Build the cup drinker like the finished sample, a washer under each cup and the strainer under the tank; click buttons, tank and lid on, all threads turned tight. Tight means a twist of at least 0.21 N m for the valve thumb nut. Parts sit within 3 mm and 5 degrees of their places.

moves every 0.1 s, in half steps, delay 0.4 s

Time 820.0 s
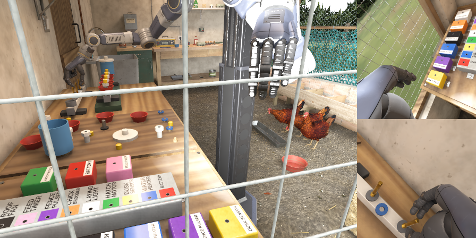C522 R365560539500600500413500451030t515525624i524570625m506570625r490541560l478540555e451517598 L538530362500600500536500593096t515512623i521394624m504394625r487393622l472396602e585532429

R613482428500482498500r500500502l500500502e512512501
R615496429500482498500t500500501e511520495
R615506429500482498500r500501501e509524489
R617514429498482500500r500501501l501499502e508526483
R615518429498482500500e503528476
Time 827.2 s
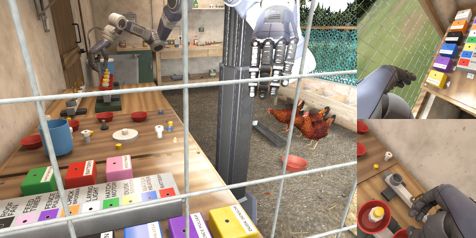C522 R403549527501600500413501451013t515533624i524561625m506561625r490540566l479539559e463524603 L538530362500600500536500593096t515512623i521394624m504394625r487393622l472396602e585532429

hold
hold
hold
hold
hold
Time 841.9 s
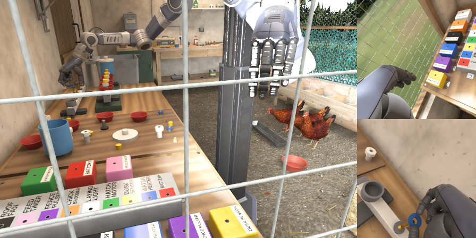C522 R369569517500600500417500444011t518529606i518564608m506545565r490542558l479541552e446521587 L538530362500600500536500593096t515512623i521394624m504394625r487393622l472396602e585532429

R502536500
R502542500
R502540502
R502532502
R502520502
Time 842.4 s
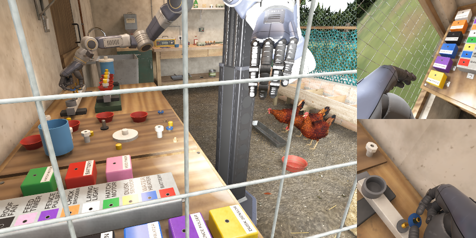C522 R369576517500600500417500444011t518529606i518564608m506545565r490542558l479541552e447522586 L538530362500600500536500593096t515512623i521394624m504394625r487393622l472396602e585532429

hold
hold
Ri500497499
R502498502t500501500i500499500
R502496502t500499500i500501500
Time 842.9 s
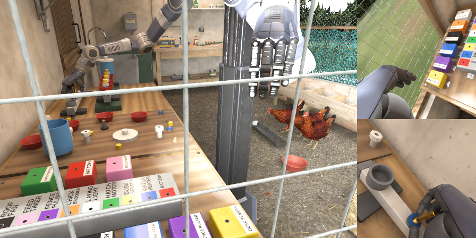C522 R369583517500600500417500444011t518529606i518564607m506545565r490542558l479541552e449525584 L538530362500600500536500593096t515512623i521394624m504394625r487393622l472396602e585532429

R502492502t500497500i500502500
R500474502t500496500i500504500
R500454502t499495500i499506500m500499504r500500502l500499503
R502436500i499505500m500500506e486476513
R502428500m500500506r500499506e482470514
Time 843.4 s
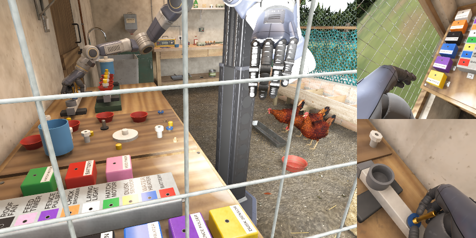C522 R369582517500600500417500444012t517527606i518565607m506545565r490542558l479541552e449525584 L538530362500600500536500593096t515512623i521394624m504394625r487393622l472396602e585532429

R502436502m500500505l501498503
R502452502r500499505l501498503
R502474500m500500502r500500502
Rr500500502l500500502
Rm500500501
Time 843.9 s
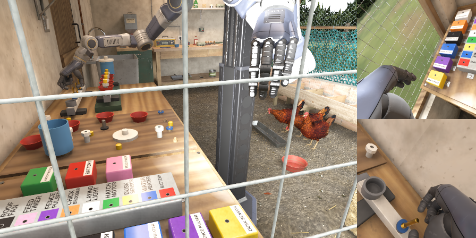C522 R369568517500600500417500444020t516523606i517571608m506544571r490541562l478540555e446519588 L539530362500600500536500593096t515512623i521394624m504394625r487393622l472396602e585532429

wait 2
Rt501498504i500504506m500500504l501501501
Rt501489513i501514515m499504522
Rt502477517i501526516m499527543
Rt498470511i506524509m500552543
Rt498477503i506517501m501555525
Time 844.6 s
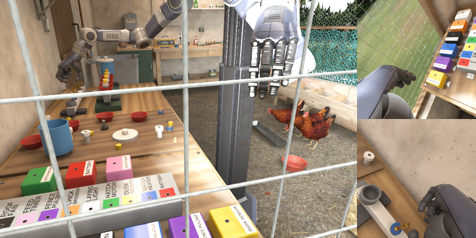C522 R369563517500600500417500444020t516522607i517571608m506544574r490540566l478538559e445518588 L538530362500600500536500593096t515512623i521394624m504394625r487393622l472396602e585532429

Rt498489499i505508499m501536507
Rt499496499m501516500
hold
hold
R512478499500496500500t500504501i500497501m500498500
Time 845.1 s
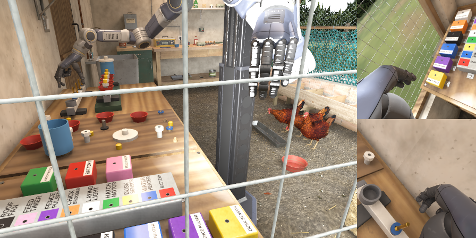C522 R369563517500600500417500444095t516490624i522603625m506597626r490540566l479539560e445518588 L538530362500600500536500593096t515512623i521394624m504394625r487393622l472396602e585532429

R527456495500490500500t500515501i500486501m500489500
R558450487500484500500t500516501i500485501m500488500
R593454477500480500500t500513500i500488500m500488500e515500526
R616466469502478500500t500513500i500489500m500488500e523508525
R629478465502476500500t500514500i500488500m500488500e526516519
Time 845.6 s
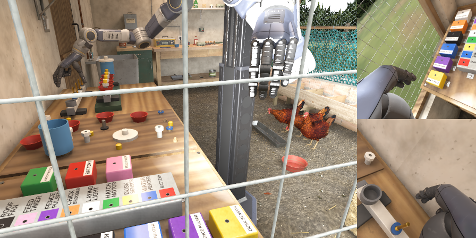C522 R371560516500600500418500442096t515491624i524604625m506605625r490540566l479539560e445517589 L538530362500600500536500593096t515512623i521394624m504394625r487393622l472396602e585532429

R635490463500474498500t500515500i500489500m500488500e529522513
R635500463500474498500i500489500m500488500e527524507
R635508463500474498500t500502500i500495500m500489500e528526501
R635514463500474498500t500501500i500496500m500495500e527526497
R633518465500474498500t500499500m500500499e525528493
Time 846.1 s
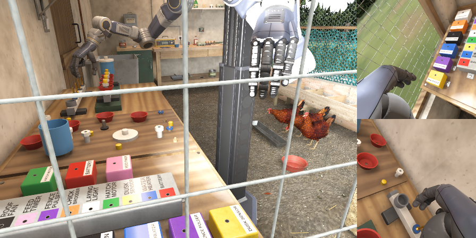C522 R398551509499600500432499427052t515515624i524580626m506584625r490540566l479539560e452521595 L539530362500600500536500593096t515512623i521394624m504394625r487393622l472396602e585532429

R631524465500474498500t500505499i500496499m500499499r500500498l500500498e521528488
R629532467500474498500t500501500i500499500m500499500r500500499l500500499e522528484
R627540466500474500500t500504499i500498499m500497500r500500499l500500499e522528482
R623552468500474500500t499500500i500501500m500501500r500500501l500500501e522526482
R616562469498476498500t500499500m500500501e518522482
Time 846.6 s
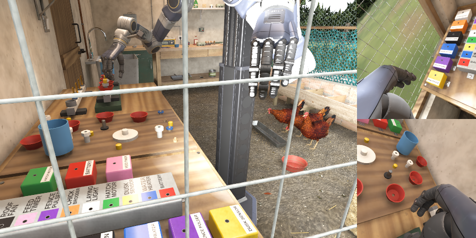C522 R435554498500600500452500413037t515521624i524572626m506573625r490540566l479539560e459528594 L539530362500600500536500593096t515512623i521394624m504394625r487393622l472396602e585532429

R596572475498478498500
R572578484500480500500
R543568493500484500500m500499500
R518550498500488500500
R504526500
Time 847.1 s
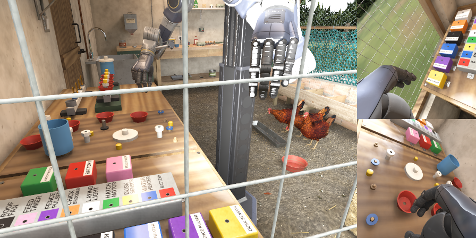C522 R468568489500600500474500404033t515523624i524571625m506572625r490540566l478539559e465535590 L539530362500600500536500593096t515512623i521394624m504394625r487393622l472396602e585532429

hold
hold
hold
hold
R502514504
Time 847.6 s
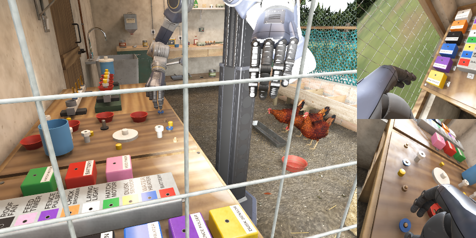C522 R476582486499600501484500401034t515522624i524571625m506571626r490540566l478539559e464535589 L539530362500600500536500593096t515512623i521394624m504394625r487393622l472396602e585532429

R502528504498500498500
R502530502
R502524502500500500500t500503500i500497500m500495499
R502516502t500510500i500490500
R502508502m500495500
Rt500503500i500496500m500496500
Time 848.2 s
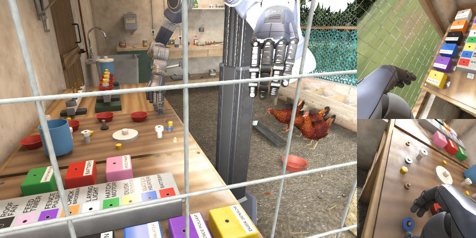C522 R476586487500600500484500401034t515522624i524571625m506571626r490540566l478539559e465535590 L539530362500600500536500593096t515512623i521394624m504394625r487393622l472396602e585532429

Rt500497500i500501500m500496500
Rt500501500i500498500m500500499
R500500502t501508498i499496499m500499499r500500498l500500499
R500496502t501507499m500501500r500500497l501500497
R500476502500504500500t500506499m500499500r500500497
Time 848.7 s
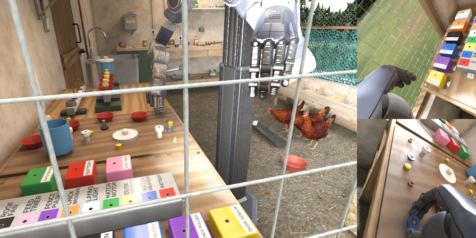C522 R476589487500600500484500401022t515527624i524564625m506564625r490540566l478539559e465535590 L539530362500600500536500593096t515512623i521394624m504394625r487393622l472396602e585532429

R498450504500510500500t500506499m500498500r500500497l501501497
R487422511500520500500t500507498i500496499m500497499r500500497e520510502
R474402517500530500500t501507498r500500497l500500498
R448398530500538500500t501508498i499494499m500496499r500500497l500500498
R427404542500540500500t501509498l500500498
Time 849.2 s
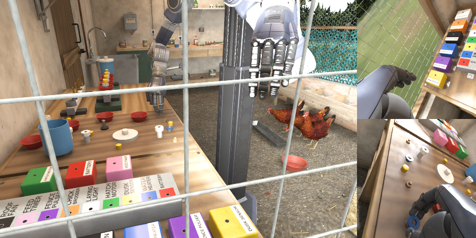C522 R475581487500600500479500402020t515530624i524564625m506565625r490540562l479540556e466535590 L538530362500600500536500593096t515512623i521394624m504394625r487393622l472396602e585532429

R409420554500542500500t501510497i499493498m500495498r500501497l500501498
R398438561500542500500t501511497l500501498e515502510
R392452566500542500500
R391464570502542502500r500501499l500501499
R389474574502542502500
